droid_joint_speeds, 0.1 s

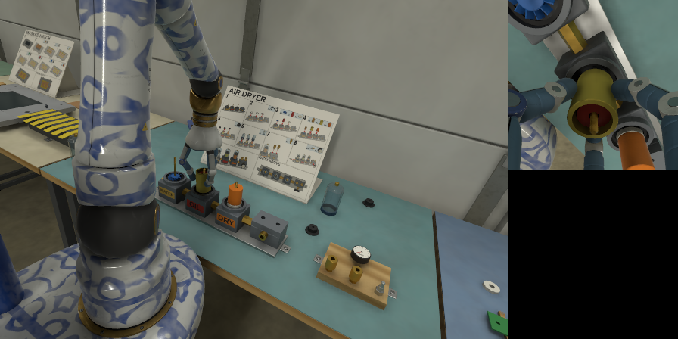R joints -37 6 -22 126 1 50 74, 377 87 111, -2 -3 -100, 50 -87 1, 36, tips 0 -25 147, 21 15 147, -24 15 148. Torso joints 507. Base. Camera -152 -301 510, 80 36 -48, 47 -87 13

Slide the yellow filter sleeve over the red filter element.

[0.00, 0.00, 0.00, 0.00, 0.00, 0.00, 0.00, 0.72, 0.000, -0.013, 0.001, 0.011, 0.005, 0.002, -0.017, 0.013, 0.003, 0.000, 0.000, 0.000, 0.00]
